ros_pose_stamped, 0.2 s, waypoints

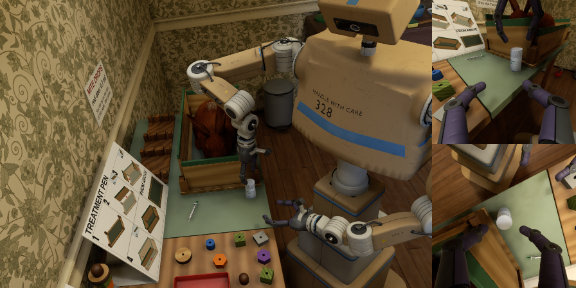R 257 -248 112, 0 0 -100, 91 42 0, 56, tips 0 -36 146, 0 36 146. L 278 -108 51, 15 -95 -26, -99 -16 0, 66, tips 0 41 146, 0 -41 147. Base. Camera 850 468 984, -43 -66 -61, -78 62 -12
right_pose: {position: {x: 0.2571, y: -0.2476, z: 0.1117}, orientation: {x: 0.538, y: 0.843, z: 0.002, w: 0.000}}
right_gripper: {position: 0.0556}
right_thumb: {thumb_x: 0.0000, thumb_y: -0.0364, thumb_z: 0.1459}
right_index: {index_x: 0.0000, index_y: 0.0358, index_z: 0.1465}
left_pose: {position: {x: 0.2776, y: -0.1083, z: 0.0508}, orientation: {x: 0.604, y: -0.515, z: 0.463, w: 0.395}}
left_gripper: {position: 0.0656}
left_thumb: {thumb_x: 0.0000, thumb_y: 0.0415, thumb_z: 0.1458}
left_index: {index_x: 0.0000, index_y: -0.0408, index_z: 0.1467}
base: {forward: 0.0000, left: 0.0000, turn_left: 0.000}

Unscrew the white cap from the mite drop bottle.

right_pose: {position: {x: 0.2564, y: -0.2471, z: 0.0963}, orientation: {x: 0.538, y: 0.843, z: 0.002, w: 0.000}}
right_gripper: {position: 0.0459}
right_thumb: {thumb_x: 0.0000, thumb_y: -0.0314, thumb_z: 0.1459}
right_index: {index_x: 0.0000, index_y: 0.0309, index_z: 0.1465}
left_pose: {position: {x: 0.2780, y: -0.1079, z: 0.0504}, orientation: {x: 0.604, y: -0.515, z: 0.463, w: 0.395}}
left_gripper: {position: 0.0560}
left_thumb: {thumb_x: 0.0000, thumb_y: 0.0366, thumb_z: 0.1458}
left_index: {index_x: 0.0000, index_y: -0.0358, index_z: 0.1467}
